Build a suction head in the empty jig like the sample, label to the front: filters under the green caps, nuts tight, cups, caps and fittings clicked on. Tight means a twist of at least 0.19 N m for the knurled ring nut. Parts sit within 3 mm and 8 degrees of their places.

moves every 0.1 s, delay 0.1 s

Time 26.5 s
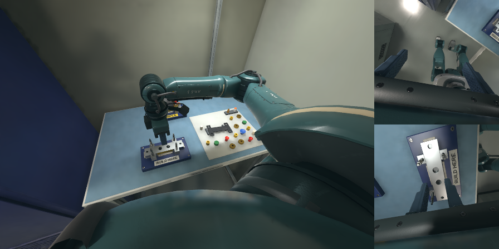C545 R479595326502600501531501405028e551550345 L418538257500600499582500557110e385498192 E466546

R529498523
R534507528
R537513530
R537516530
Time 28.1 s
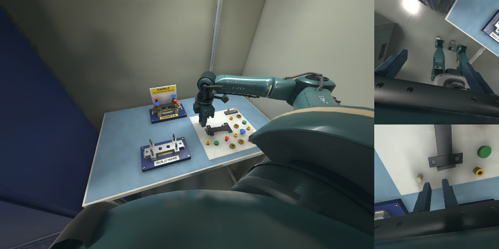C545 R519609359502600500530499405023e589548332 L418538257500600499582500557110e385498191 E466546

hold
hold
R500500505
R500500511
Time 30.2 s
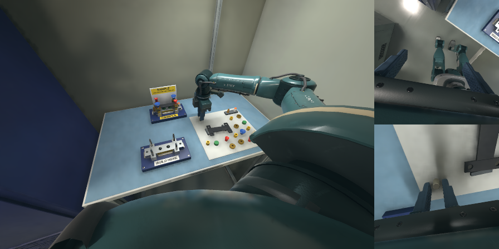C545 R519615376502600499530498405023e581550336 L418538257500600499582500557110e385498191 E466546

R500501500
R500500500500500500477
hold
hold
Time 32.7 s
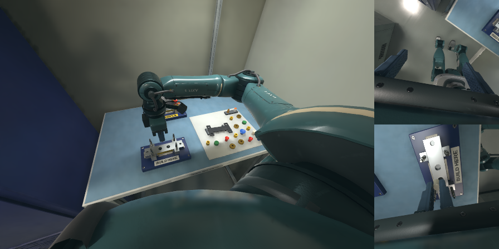C545 R476597326502600501530500405012e549551345 L418538257500600499582500557110e385498192 E466546

R495516494500500500500
R498510497
hold
R500501500
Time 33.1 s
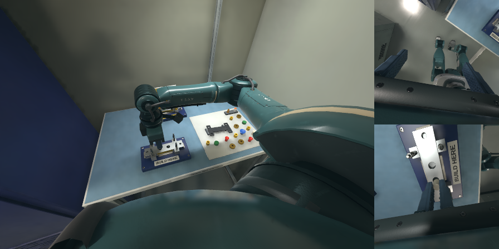C545 R474603324502600501530500405012e545554344 L418538257500600499582500557110e385498191 E466546

hold
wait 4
R499500501
hold
R500500500
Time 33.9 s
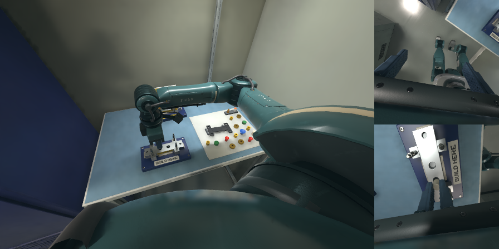C545 R474603324502600501530500405012e545554344 L418538257500600499582500557110e385498191 E466546

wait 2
R499502500
R499505501
R499506500
R500505500
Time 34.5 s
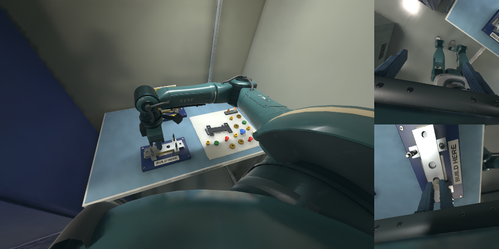C545 R474604324502600501530500405012e545555344 L418538257500600499582500557110e385498191 E466546

R500504500
R500505500
R500505500
R500506500
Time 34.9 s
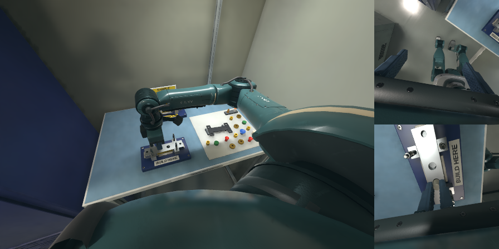C545 R474606324502600501530500405012e545556344 L418538257500600499582500557110e385498192 E466546

R500505500
R500505500
R500505501
R500505501
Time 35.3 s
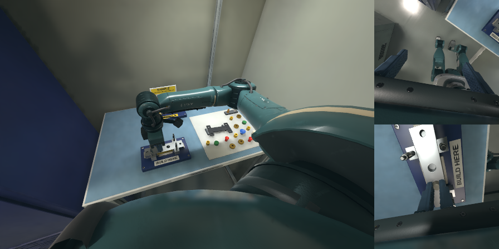C545 R474609324502600501530500405012e545557344 L418538257500600499582500557110e385498192 E466546

hold
hold
R500500500
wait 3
R500500500500500500510
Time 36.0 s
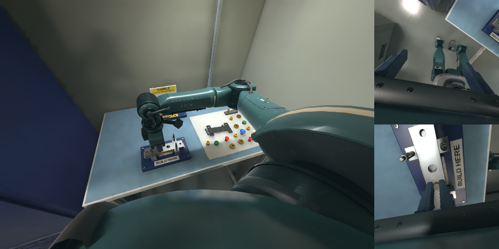C545 R474609324502600501530500405012e545557344 L418538257500600499582500557110e385498191 E466546

R500500500500500500509
hold
hold
R500498500
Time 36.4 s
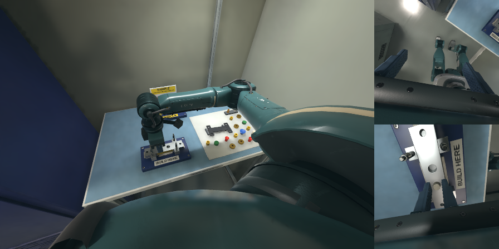C545 R474609324502600501530500405021e545557344 L418538257500600499582500557110e385498191 E466546

R501492500
R503484500
R507475501500501500503
R514472503500503500500
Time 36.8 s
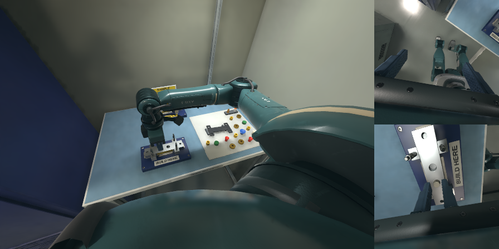C545 R475604324502600501530500404021e546556344 L418538257500600499582500557110e385498191 E466546

R525478506500505500500
R537486509500507500500
R546494511500509500500
R550501512500510499500
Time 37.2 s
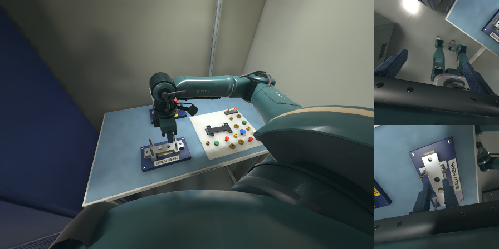C545 R488596327502600501521501402024e557551344 L418538257500600499582500557110e385498191 E466546

R551504513499512499500
R552506513499513500500
R552507513500513500500
R551508513500513499500
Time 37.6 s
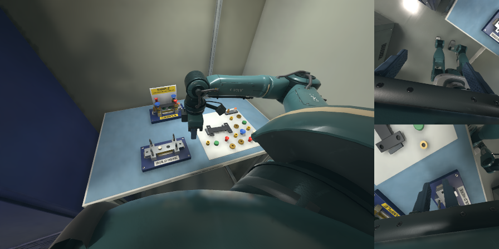C545 R511598333502600500502500400024e582548336 L418538257500600499582500557110e385498191 E466546

R551508513500513499500
R552508513500513500500
R551508513500513500500
R551508513500513499500
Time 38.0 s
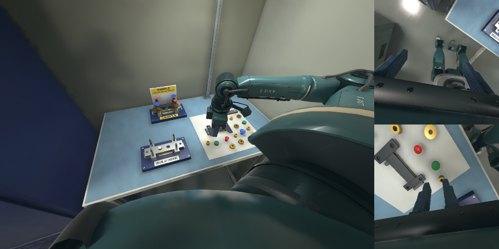C545 R533601338502600499482499402024e603540320 L418538257500600499582500557110e385498191 E466546

R552508513500513499500
R552508513500513500500e520483465
R552508513500513500500e516486468
R551507513500512500500e512488472
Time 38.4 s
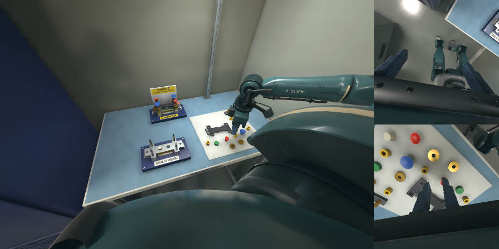C545 R556605344502600498463499407024e614532304 L418538257500600499582500557110e385498192 E466546

R548507512500511500500
R543507510500511499500
R536505509501509499500
R527504507501506500500
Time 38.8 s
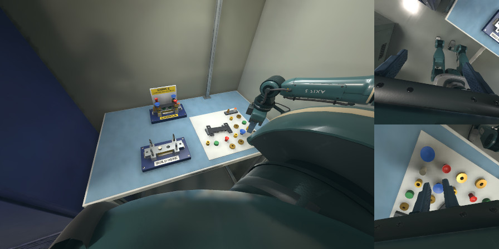C545 R576609349501600498447499415024e618527294 L418538257500600499582500557110e385498191 E466546

R517502504500504500500
R509501502
R504501501500501499500
hold
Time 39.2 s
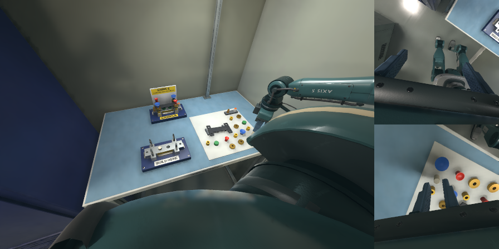C545 R582610350501600498443499418024e618526292 L418538257500600499582500557110e385498191 E466546

R500500500500500500500
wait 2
R499504499
R498509499
R499512499
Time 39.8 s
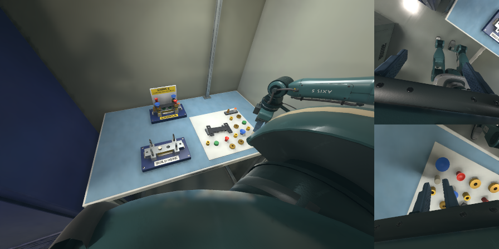C545 R582610350501600498443499418024e618526292 L418538257500600499582500557110e385498191 E466546

R500511500
R500508500
R499506500
hold
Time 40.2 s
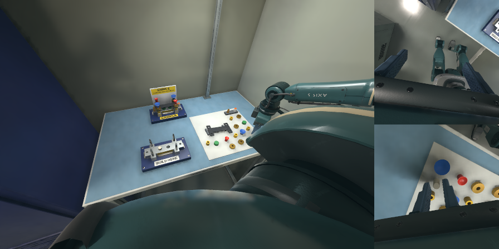C545 R582615350501600498443499418024e618526294 L418538257500600499582500557110e385498191 E466546

hold
R500500500500500500476
hold
hold
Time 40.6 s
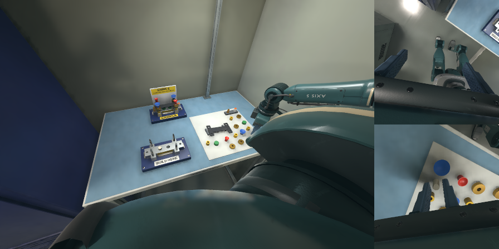C545 R582616350501600498443499418021e618527294 L418538257500600499582500557110e385498191 E466546

hold
hold
hold
R500493500
R499485500
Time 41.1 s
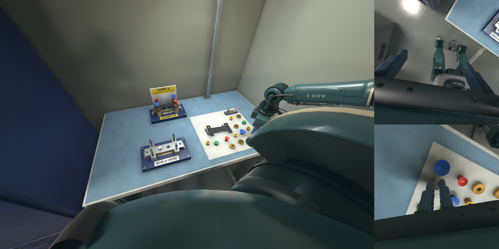C545 R582616350501600498443499418012e618527294 L418538257500600499582500557110e385498191 E466546

R495475499e503500491
R489468497500499500500
R479471494500497500500
R468478492499495501500
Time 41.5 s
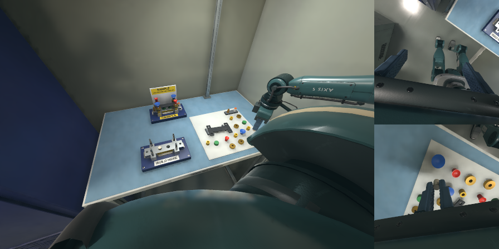C545 R579605350502600498443499418012e618526291 L418538257500600499582500557110e385498191 E466546

R457487490499493500500
R451493489500492500500
R448495488500490500500
R447495487499487500500
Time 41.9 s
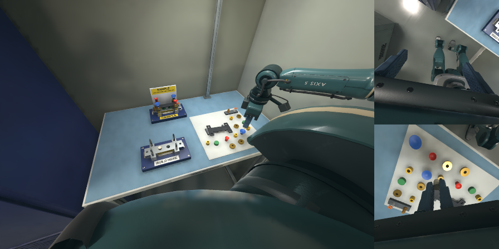C545 R562598345502600498452499412012e617528297 L418538257500600499582500557110e385498191 E466546

R448495487500486501500
R448495487500487501500
R448494487500487500500
R448494488500486500500
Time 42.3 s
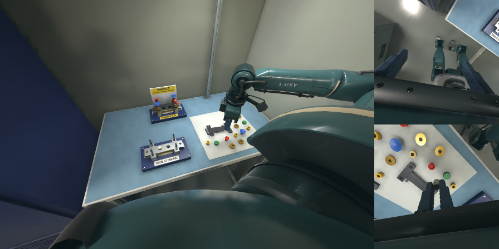C545 R539596340502600499470500405012e609536313 L418538257500600499582500557110e385498192 E466546

R449495488499486500500e460518540
R449495487499487500500
R448494487500487501500
R448495487500487501500
